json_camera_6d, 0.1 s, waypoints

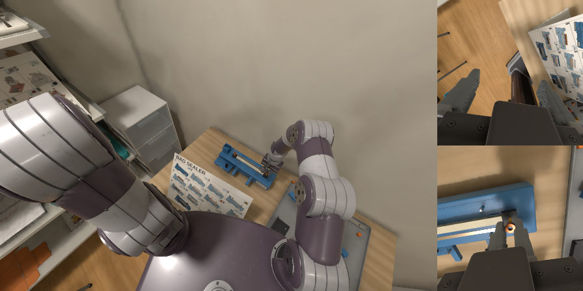R 273 147 884, 0 61 80, 78 50 -38, 17. L -349 118 555, -1 60 80, 96 -21 17, 94. Base. Camera 905, 0 -60 -80
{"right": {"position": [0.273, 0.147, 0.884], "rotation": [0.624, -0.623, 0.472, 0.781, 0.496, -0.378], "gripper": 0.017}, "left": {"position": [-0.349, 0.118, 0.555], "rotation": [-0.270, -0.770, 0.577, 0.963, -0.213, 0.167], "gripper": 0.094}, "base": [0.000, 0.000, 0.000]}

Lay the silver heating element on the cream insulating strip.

{"right": {"position": [0.273, 0.149, 0.886], "rotation": [0.618, -0.627, 0.475, 0.786, 0.491, -0.376], "gripper": 0.000}, "left": {"position": [-0.349, 0.117, 0.556], "rotation": [-0.270, -0.772, 0.575, 0.963, -0.212, 0.168], "gripper": 0.094}, "base": [0.001, 0.001, 0.001]}
